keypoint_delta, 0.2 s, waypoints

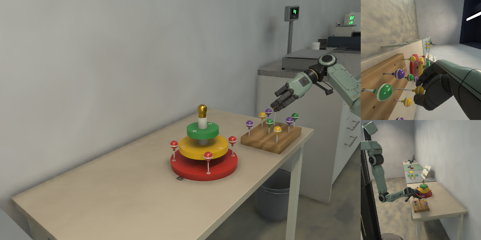R 386 403 1197, -67 67 32, -53 -13 -84, 21, tips 19 36 148, 31 75 150, 8 77 150, -13 49 71. Camera 547, -2 35 94, 100 6 0

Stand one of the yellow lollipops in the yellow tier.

R433458464493498488508502512t500512497i499495498m500493498r500501497
